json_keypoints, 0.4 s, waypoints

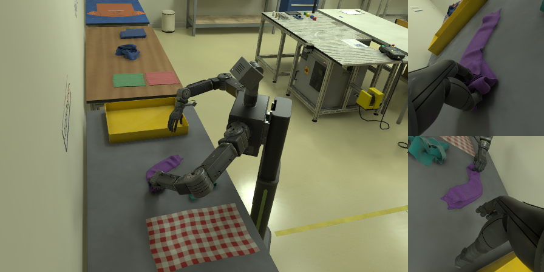R 467 -150 134, -1 0 -100, 15 99 0, 81, tips 12 -10 103, 18 88 105, 3 90 105, -11 90 102, -24 88 86. L 430 272 13, 5 -7 -100, -53 85 -9, 1, tips 15 -40 98, 18 -53 103, 3 -55 103, -11 -57 102, -23 -58 92. Base. Camera -56 1481 1236, 18 -81 -56, -96 -26 6
{"right": {"points": [468.0, -150.1, 253.9, 459.5, -199.5, 133.8, 475.0, -100.1, 134.0], "thumb": [12.3, -10.1, 103.3], "index": [17.7, 87.9, 104.7], "middle": [3.2, 89.7, 105.5], "ring": [-10.7, 90.3, 101.8], "little": [-23.7, 88.2, 85.5]}, "left": {"points": [423.7, 280.5, 132.1, 424.5, 280.8, 11.6, 435.7, 262.7, 13.5], "thumb": [14.6, -40.0, 98.0], "index": [17.9, -53.1, 103.4], "middle": [3.2, -54.8, 103.4], "ring": [-10.6, -56.8, 102.0], "little": [-23.4, -57.9, 91.7]}, "base": [0.0, 0.0, 0.000]}

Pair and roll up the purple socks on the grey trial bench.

{"right": {"points": [468.6, -150.3, 253.5, 460.0, -199.8, 133.4, 475.5, -100.4, 133.5], "thumb": [12.3, -10.2, 103.3], "index": [17.7, 89.1, 104.6], "middle": [3.3, 89.9, 105.4], "ring": [-10.6, 89.8, 102.6], "little": [-24.1, 88.5, 86.1]}, "left": {"points": [424.6, 280.2, 129.1, 421.2, 285.6, 7.4, 443.0, 250.0, 12.5], "thumb": [12.6, -21.3, 104.8], "index": [17.6, -59.8, 105.1], "middle": [3.2, -51.2, 105.4], "ring": [-10.6, -50.8, 102.0], "little": [-23.4, -51.7, 91.7]}, "base": [0.1, 0.6, -0.001]}
